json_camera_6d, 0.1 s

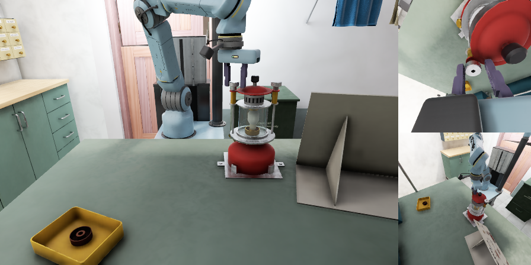R 84 -140 709, 2 93 37, 85 18 -50, 34. Base. Camera 405, -3 -92 -39
{"arm": {"position": [0.084, -0.140, 0.709], "rotation": [0.527, -0.330, 0.783, 0.849, 0.178, -0.497], "gripper": 0.034}, "base": [0.000, 0.000, 0.000]}

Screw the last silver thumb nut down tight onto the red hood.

{"arm": {"position": [0.086, -0.140, 0.710], "rotation": [0.637, -0.302, 0.709, 0.770, 0.222, -0.597], "gripper": 0.017}, "base": [0.000, 0.000, 0.000]}
